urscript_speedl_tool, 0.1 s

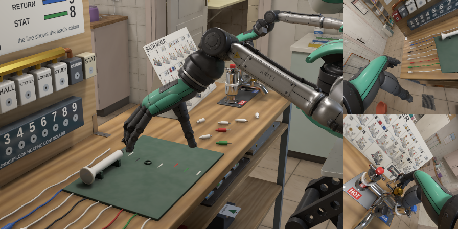R 285 486 1866, -2 98 20, -94 -8 32, 27, tips 15 26 125, 24 67 126, 6 69 126, -10 40 57, -22 40 52. L -21 375 814, -1 100 0, 100 1 -1, 96, tips 15 12 123, 21 -106 124, 4 -106 125, -13 -107 122, -28 -104 102. Base. Camera 648, 0 36 93, 100 0 0

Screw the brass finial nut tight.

speedl(in_tool([-0.004, -0.003, -0.006, -0.19, 0.07, -1.02]), a=5) # right
rq_move(179) # right
set_thumb([0.000, 0.000, 0.000]) # right
set_index([0.000, 0.000, 0.000]) # right
set_middle([0.000, -0.013, 0.001]) # right
set_ring([0.001, -0.005, 0.023]) # right
set_little([-0.008, -0.002, 0.018]) # right
speedl(in_tool([0.000, 0.000, 0.000, 0.00, 0.00, 0.00]), a=5) # left
rq_move(0) # left
set_thumb([0.000, 0.000, 0.000]) # left
set_index([0.000, 0.000, 0.000]) # left
set_middle([0.000, 0.000, 0.000]) # left
set_ring([0.000, 0.000, 0.000]) # left
set_little([0.000, 0.000, 0.000]) # left
set_base([0.000, 0.000, 0.00])
